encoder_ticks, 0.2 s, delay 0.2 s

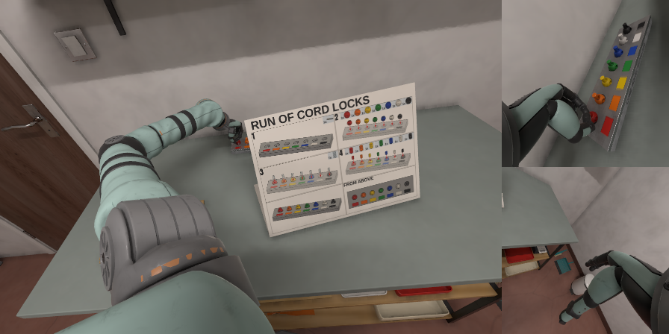R joints 104 82 -65 132 -130 102 -136, 427 -189 277, -1 0 -100, 100 0 -1, 81, tips 13 -10 103, 18 89 104, 3 90 105. L joints -26 75 27 77 91 -51 22, 320 729 30, 1 0 -100, -83 -55 -1, 0, tips 14 -34 89, 17 -42 89, 5 -37 53. Torso joints 228. Base. Head 62 39. Camera 102 71 518, 26 69 -68, 88 -46 -13
3230,2976,1307,3551,574,3212,506,81,13,-10,103,18,89,104,3,90,105,1751,2906,2350,2919,3080,1464,2301,0,14,-34,89,17,-42,89,5,-37,53,228,0,0,2048,2759,2496

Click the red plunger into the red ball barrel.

3231,2979,1309,3552,576,3213,505,81,13,-10,103,18,89,104,3,90,105,1714,2915,2385,2943,3089,1448,2320,0,17,-50,79,19,-27,80,5,-38,53,228,0,0,2048,2758,2496
